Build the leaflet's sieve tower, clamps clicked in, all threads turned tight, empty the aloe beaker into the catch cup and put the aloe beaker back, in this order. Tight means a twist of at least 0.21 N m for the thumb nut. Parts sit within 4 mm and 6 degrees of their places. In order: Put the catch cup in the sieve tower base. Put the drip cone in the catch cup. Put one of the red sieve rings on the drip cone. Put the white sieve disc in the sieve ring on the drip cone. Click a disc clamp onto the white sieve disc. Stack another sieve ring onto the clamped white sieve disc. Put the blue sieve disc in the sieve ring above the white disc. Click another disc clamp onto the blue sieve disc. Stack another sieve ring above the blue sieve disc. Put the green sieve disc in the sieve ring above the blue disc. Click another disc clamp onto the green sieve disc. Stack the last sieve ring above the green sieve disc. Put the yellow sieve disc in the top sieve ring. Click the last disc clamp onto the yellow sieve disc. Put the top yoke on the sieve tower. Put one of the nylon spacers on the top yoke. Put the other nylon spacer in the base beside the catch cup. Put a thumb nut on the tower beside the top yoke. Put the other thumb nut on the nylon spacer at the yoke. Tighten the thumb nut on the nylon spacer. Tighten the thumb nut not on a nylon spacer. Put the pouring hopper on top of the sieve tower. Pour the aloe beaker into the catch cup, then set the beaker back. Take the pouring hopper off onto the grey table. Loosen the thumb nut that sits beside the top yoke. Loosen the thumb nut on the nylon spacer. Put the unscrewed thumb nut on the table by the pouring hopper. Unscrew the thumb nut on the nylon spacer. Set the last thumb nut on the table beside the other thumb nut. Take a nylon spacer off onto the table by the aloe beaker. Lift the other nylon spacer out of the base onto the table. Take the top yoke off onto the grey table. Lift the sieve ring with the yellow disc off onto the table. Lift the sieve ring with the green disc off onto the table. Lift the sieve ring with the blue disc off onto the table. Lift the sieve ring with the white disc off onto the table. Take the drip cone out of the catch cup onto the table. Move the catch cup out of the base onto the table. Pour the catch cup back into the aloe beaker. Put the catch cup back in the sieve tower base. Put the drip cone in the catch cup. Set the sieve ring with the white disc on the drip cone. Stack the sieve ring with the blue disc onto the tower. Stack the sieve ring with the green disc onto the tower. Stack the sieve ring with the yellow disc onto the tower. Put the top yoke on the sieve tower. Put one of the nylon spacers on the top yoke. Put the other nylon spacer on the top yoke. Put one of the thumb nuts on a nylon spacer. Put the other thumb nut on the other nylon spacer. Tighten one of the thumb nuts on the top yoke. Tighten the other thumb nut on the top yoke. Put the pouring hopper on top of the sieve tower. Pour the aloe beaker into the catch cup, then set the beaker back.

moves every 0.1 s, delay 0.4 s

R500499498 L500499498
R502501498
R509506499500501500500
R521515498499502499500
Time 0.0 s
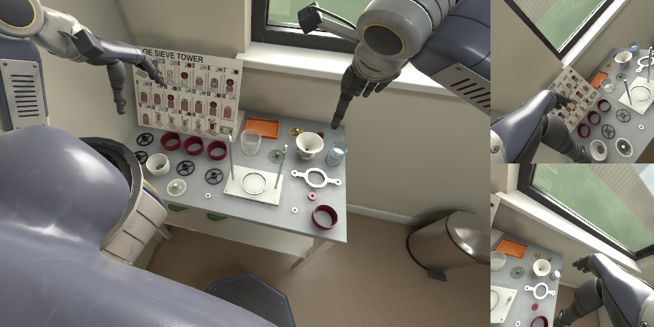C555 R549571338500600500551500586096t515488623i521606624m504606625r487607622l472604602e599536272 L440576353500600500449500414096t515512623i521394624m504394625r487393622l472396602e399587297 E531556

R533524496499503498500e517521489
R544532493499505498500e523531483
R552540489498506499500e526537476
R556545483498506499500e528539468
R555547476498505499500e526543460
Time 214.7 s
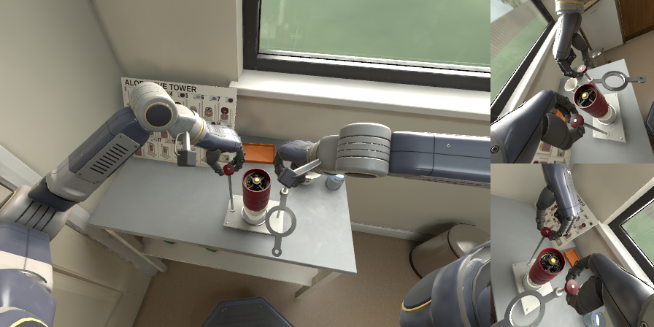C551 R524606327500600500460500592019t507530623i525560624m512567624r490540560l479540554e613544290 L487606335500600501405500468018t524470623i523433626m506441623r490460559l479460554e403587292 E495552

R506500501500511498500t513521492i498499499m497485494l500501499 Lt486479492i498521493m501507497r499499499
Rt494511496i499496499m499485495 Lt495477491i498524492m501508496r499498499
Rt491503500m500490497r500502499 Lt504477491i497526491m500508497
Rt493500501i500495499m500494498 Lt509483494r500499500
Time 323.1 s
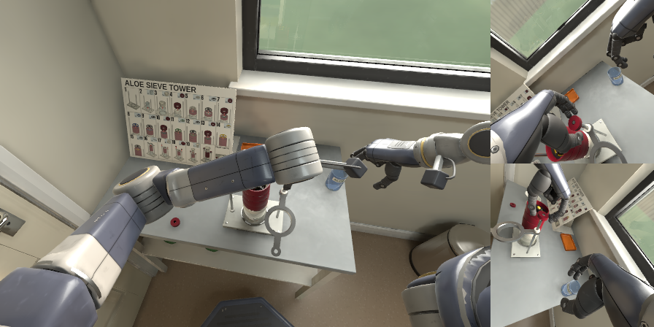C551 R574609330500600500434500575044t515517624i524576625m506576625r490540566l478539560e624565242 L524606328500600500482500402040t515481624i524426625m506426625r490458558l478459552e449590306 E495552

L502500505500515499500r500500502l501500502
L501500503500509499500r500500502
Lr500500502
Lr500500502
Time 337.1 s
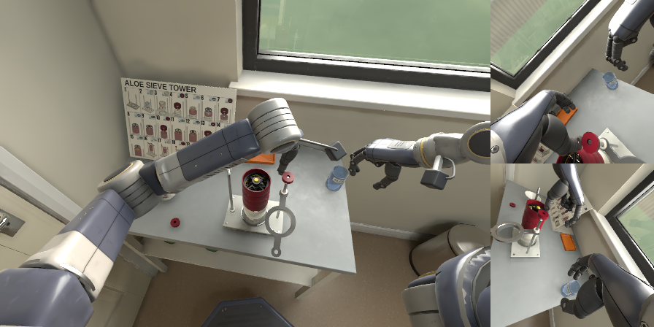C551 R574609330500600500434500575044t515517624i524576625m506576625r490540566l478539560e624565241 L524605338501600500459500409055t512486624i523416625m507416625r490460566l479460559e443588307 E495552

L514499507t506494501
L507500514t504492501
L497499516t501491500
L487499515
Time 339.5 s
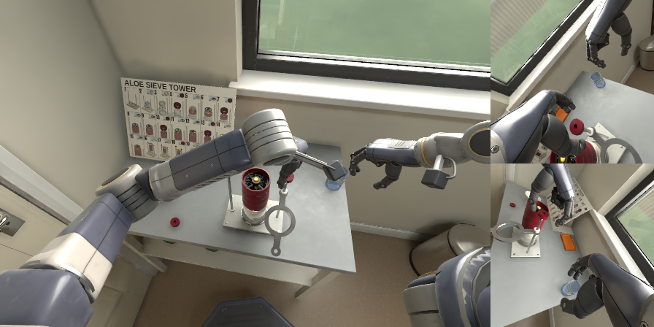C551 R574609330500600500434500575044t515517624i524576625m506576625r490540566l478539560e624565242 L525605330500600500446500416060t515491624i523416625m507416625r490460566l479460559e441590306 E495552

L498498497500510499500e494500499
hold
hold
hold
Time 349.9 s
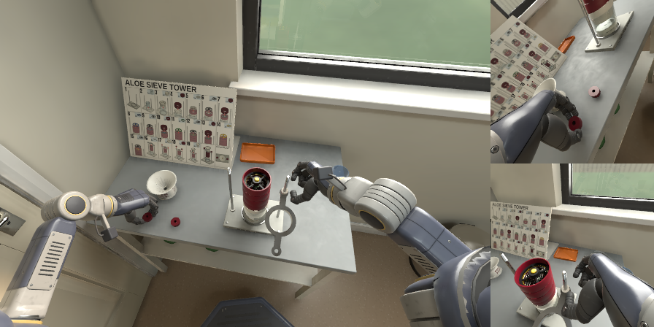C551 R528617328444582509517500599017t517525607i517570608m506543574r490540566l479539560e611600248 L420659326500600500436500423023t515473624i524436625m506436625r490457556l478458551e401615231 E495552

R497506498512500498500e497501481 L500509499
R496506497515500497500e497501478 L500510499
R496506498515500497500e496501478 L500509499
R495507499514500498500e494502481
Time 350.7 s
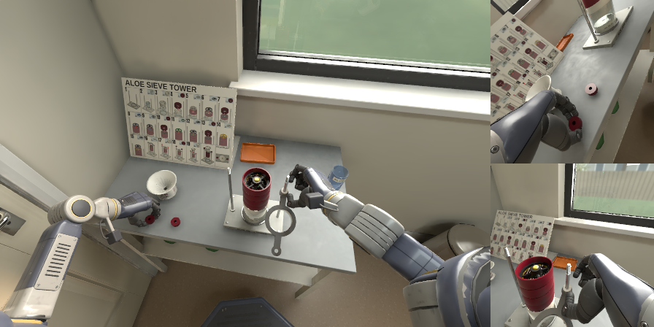C551 R526621328447580528516477596017t517525607i517570608m506543574r490540566l479539560e609601239 L420663326500600500436500423023t515473624i524436625m506436625r490457556l478458551e403616231 E495552

L500500499
hold
hold
hold
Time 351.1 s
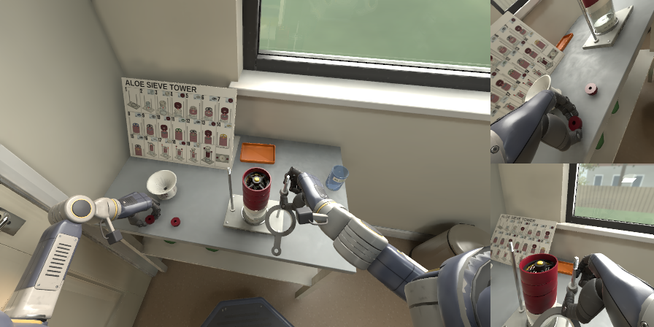C551 R524624329448578535516469594017t517525607i517570608m506543574r490540566l479539560e607602237 L420663326500600500436500423023t515473624i524436625m506436625r490457556l478458551e403616231 E495552

hold
hold
R501500499
hold
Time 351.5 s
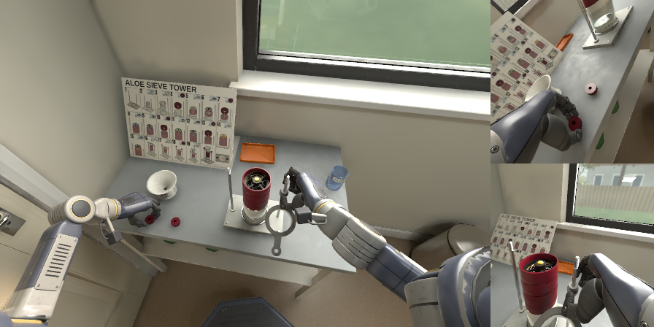C551 R524624329448578535516469594017t517525607i517570608m506543574r490540566l479539560e607603237 L420663326500600500436500423023t515473624i524436625m506435625r490457556l478458551e403616231 E495552

R501500499
hold
hold
Rt501504500i500496500 Lt501492498i499504499m500504499
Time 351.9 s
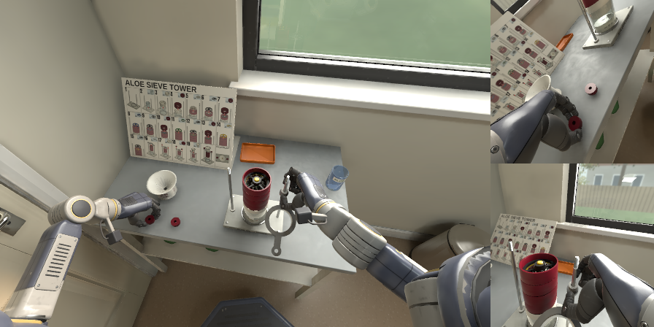C551 R524624329448578535516469594017t517525607i517570608m506543574r490540566l479539560e607603237 L420663326500600500436500423023t515473624i524436625m506436625r490457556l478458551e403616231 E495552

R500500499t501505500i500495500e504496505 L500499500t500497500i500501500m500501500
Ri501495500 Lt500501500i500499500m500499500
Ri501495500 L500498499t500502500i500498500m500498500
Ri501495500 L500496499t500503500i500497500m500497500
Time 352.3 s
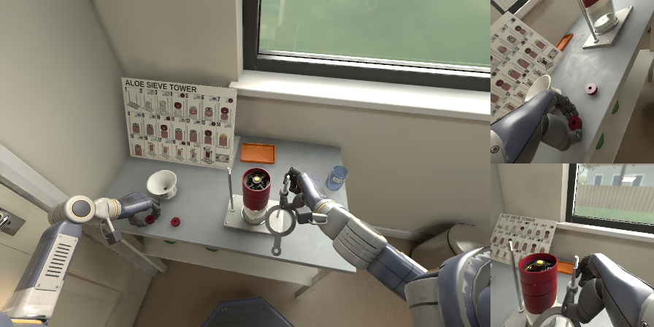C551 R524624329448578535516469594017t517525607i517570608m506543574r490540566l479539560e607602237 L420663326500600500436500423023t515473624i524436625m506435625r490457556l478458551e403616231 E495552

Rt500501500i500495500 L500493499t500504500i500496500m500496500
Rt500502500i500495500 L501485499499499499500t500507500i500491500m500490500r500502504l500501502
Rt500503500i500500499 L503478499499498498500l501502505e492494502
R500500499t500500499i500498499 L513476498498496495500r500502507l500501504e495497501
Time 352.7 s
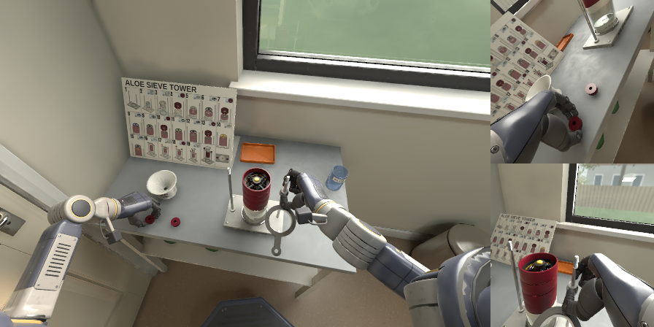C551 R524625329448578535516469594009t518530607i518563608m506543574r490540566l479539560e608601238 L420663326500600500436500423027t515475624i524434625m506434626r490457556l478458551e403616231 E495552

Rt500502498i501496498m500500499r500500499l500500499 L524480496496493492500r500500504
Rt500503498i501495498m500500497r500500497l501500497 L536486495495491490500i500499500r500500502l501502503
Ri501495498 L544491494495489489500r500500502l501502503
Rm500500497r500500497 L548496495495489488500r500500502l501501503
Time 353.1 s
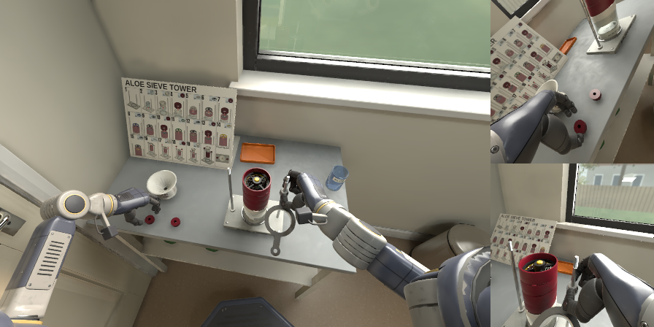C551 R524624329448578534516469594006t518531607i518561608m506543574r490540566l479539560e608601238 L421656326502600499438500422042t515482624i524425625m506424626r490459559l479460554e401615232 E495552

Rm500500497r500500497l500500498 L549499498494489487500r500500502
Rm500500497l500500498 L548503504494489487500r500500502e525513505
Rm500500497r500500497l500500498 L547506509495489488500e525512507
Rm500500497r500500497l500501498 L546507513495489488500l500500501
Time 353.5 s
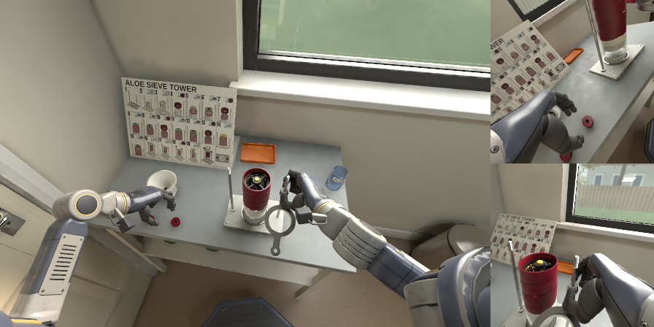C551 R524624329448578534516469594005t517531606i518560608m506543572r490540563l479539557e608601238 L438650324518598493450503413044t515483624i524424625m506423626r490459563l479462558e406618231 E495552

L545505515495489488500
Rm500500497r500501498l500501498 L541503517495490489500
L536502517495491490500
L527501513497493492500
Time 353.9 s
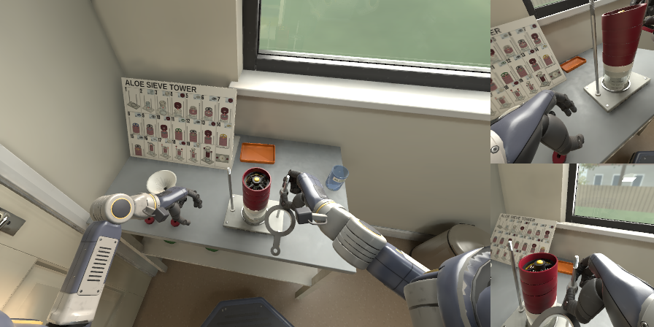C551 R524624329448578535516469594005t518532607i518560608m506543568r490540560l479539555e608601238 L460652327538592490466504406044t515483624i524424625m506423626r490459565l479461559e417624233 E495552

Rm500501499r500502499l500501499 L516500508499495495500
L507500503
L502500500500499499500
hold
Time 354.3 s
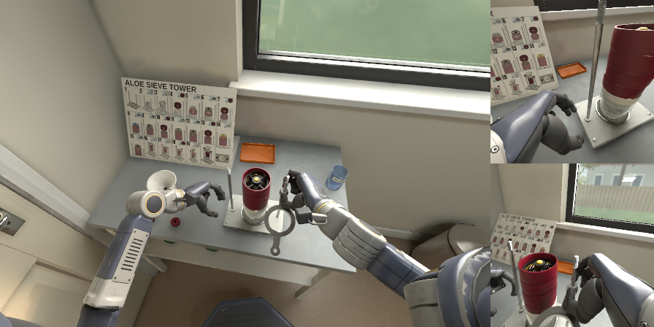C551 R524624329448578535516469594005t518532607i518560608m506544565r490541558l478540553e608602238 L478653334554584489480500402044t515483624i524424625m506423626r490459566l479461560e426627239 E495552

hold
hold
hold
hold
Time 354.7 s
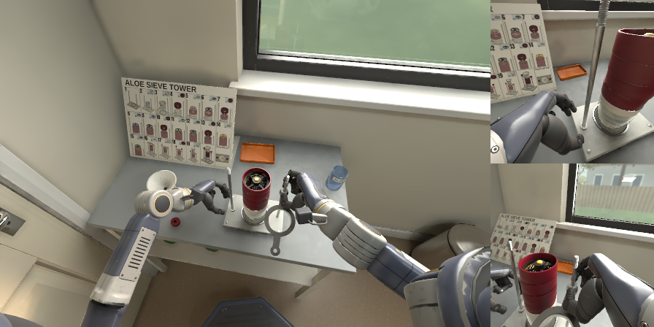C551 R524624329448578535516469594006t518532607i518560608m506544564r490542557l478541552e608601238 L481653336557582490483500401044t515483624i524424625m506423626r490459566l479461560e427628241 E495552

hold
R499500499 L499499499
hold
hold
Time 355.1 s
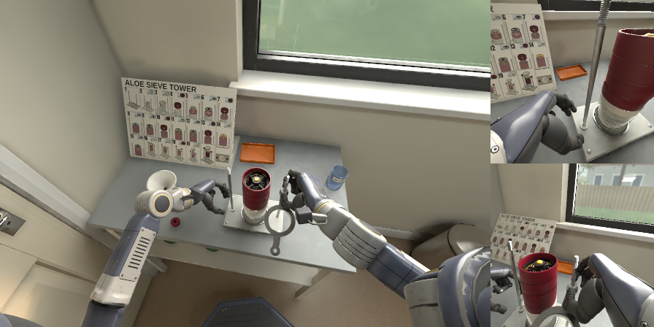C551 R524624329448578535516469594006t518532607i518560608m506544564r490542557l478541552e608601238 L481653336557582491483500401044t515483624i524424625m506423626r490459566l479461560e427628241 E495552

hold
Lt500501500i499498501m500501499
Lt500507501i498491502m499510495
Lt500517501i495481501m498525479
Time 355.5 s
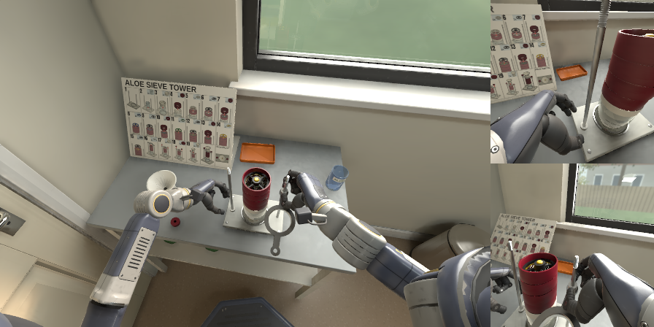C551 R524624329448578535516469594005t518532607i518560608m506544564r490542557l478541552e608602238 L481653336557582491483500401044t515483624i524424625m506423626r490459566l479461560e427628241 E495552

Lt500525500i494475499m499531460
Lt501523498i494480497m501520461
Lt500514497i495489497m501509473
Lm501501488
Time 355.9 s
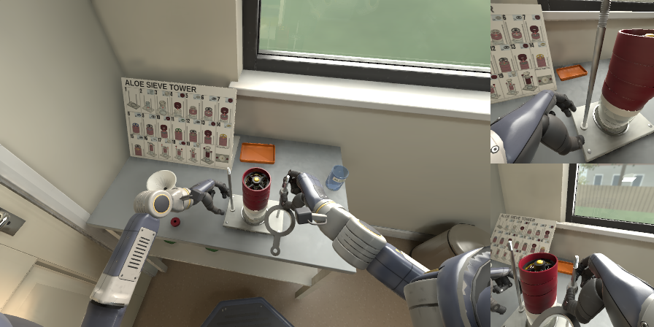C551 R524624329448578535516469594005t518532607i518560608m506544564r490542557l478541552e608602238 L481653336557582491483500401048t515486625i523418627m506429622r490459566l479461560e427628241 E495552

Lm500501494
Lt500501500i500499500m500500496
Lt500492502i500507502
R500499499497500500500 L501501499t500484501i500517499
